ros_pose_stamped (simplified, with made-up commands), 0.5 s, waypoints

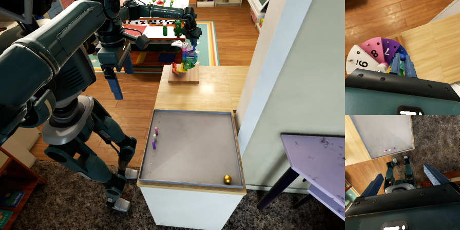R 332 -120 469, 0 0 -100, 0 -100 0, 110. L 532 593 231, 18 31 -93, 86 -52 -1, 12. Base. Camera 531 -546 801, -10 67 -74, 99 10 -4
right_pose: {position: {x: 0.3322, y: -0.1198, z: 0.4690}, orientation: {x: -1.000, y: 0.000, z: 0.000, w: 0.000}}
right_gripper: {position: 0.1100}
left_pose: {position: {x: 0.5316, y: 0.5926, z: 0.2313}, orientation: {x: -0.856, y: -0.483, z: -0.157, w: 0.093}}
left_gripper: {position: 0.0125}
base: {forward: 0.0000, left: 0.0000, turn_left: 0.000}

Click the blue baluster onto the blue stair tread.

right_pose: {position: {x: 0.3318, y: -0.1200, z: 0.4688}, orientation: {x: -1.000, y: 0.000, z: 0.000, w: 0.000}}
left_pose: {position: {x: 0.5370, y: 0.5991, z: 0.2293}, orientation: {x: -0.851, y: -0.492, z: -0.159, w: 0.097}}
left_gripper: {position: 0.0004}
base: {forward: 0.0000, left: -0.0001, turn_left: 0.000}
